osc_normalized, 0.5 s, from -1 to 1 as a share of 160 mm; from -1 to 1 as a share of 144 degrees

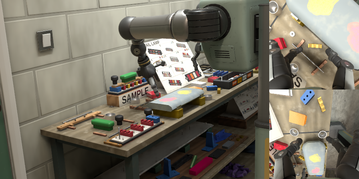R 409 -405 156, 1 1 -100, -100 -1 -1, 68, tips 0 -44 145, 23 102 129, 0 42 146, -23 103 129. L 532 -129 90, -19 -30 -94, -61 78 -12, 66, tips 0 43 145, 23 -100 131, 0 -41 147, -23 -99 132. Base. Camera -563 1442 585, 60 -76 -25, -79 -60 -6

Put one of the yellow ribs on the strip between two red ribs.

[0.000, 0.000, 0.000, 0.000, 0.000, 0.000, -0.10, 0.000, 0.000, 0.000, 0.000, 0.000, 0.000, 0.000, 0.000, 0.000, 0.000, 0.000, 0.000, 0.014, -0.038, -0.062, 0.000, 0.000, 0.014, -0.05, 0.000, 0.000, 0.000, 0.000, 0.000, 0.000, 0.000, 0.000, 0.000, 0.000, 0.000, 0.000, 0.000, 0.000, 0.000]
